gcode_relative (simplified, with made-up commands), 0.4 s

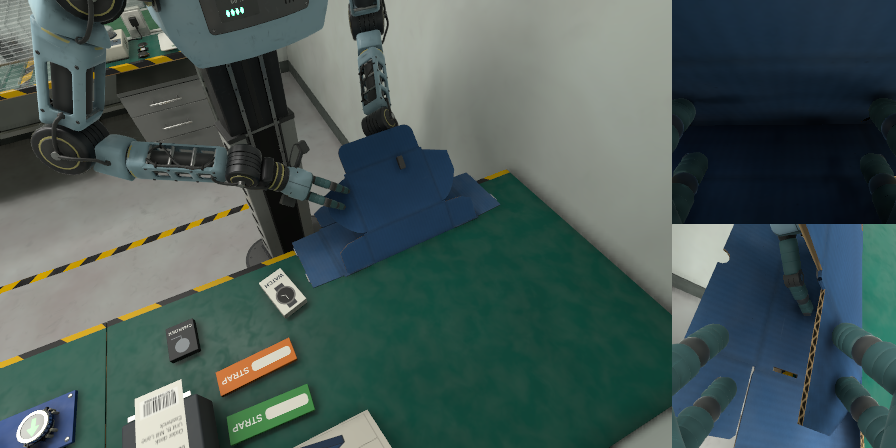R 276 23 96, 29 74 -60, 88 4 48, 58, tips 19 -39 131, 19 35 131, -19 40 131, -19 -39 131. L 368 187 30, 78 -14 -61, 19 98 1, 99, tips 20 56 131, 19 -59 131, -19 -57 131, -19 57 131. Base. Camera 724 -239 659, -53 31 -79, 56 83 -5

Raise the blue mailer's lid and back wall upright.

T1 G91 G1 X42.9 Y-4.9 Z36.5 A2.2 B8.8 C-5.3 S59.8
T1 M100 (index) 0.0 3.1 -0.1
T1 M100 (middle) 0.0 -0.8 1.1
T2 G91 G1 X0.0 Y0.0 Z0.0 A0.0 B0.0 C0.0 S84.1
T2 M100 (thumb) -1.3 0.6 -0.3
T2 M100 (index) 0.0 2.2 0.8
